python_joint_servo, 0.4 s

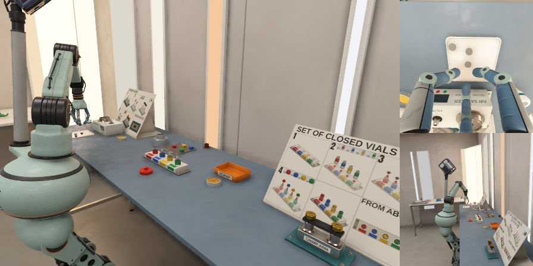R joints -58 45 75 -7 57 7, 310 515 82, -1 -1 -100, 58 81 -1, 28, tips 0 -22 146, 19 11 147, -19 11 146. Torso joints 286. Base. Camera -399 -1100 491, 72 63 -28, 66 -75 2
arm.servo_j([-1.009, 0.780, 1.306, -0.120, 1.002, 0.120])
arm.gripper.move(0.028)
arm.move_thumb(0.000, -0.022, 0.146)
arm.move_index(0.019, 0.011, 0.147)
arm.move_middle(-0.019, 0.011, 0.146)
torso.move(0.286)
base.move(0.000, 0.000, 0.000)

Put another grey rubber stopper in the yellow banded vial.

arm.servo_j([-1.008, 0.813, 1.303, -0.122, 0.969, 0.124])
arm.gripper.move(0.029)
arm.move_index(0.018, 0.011, 0.146)
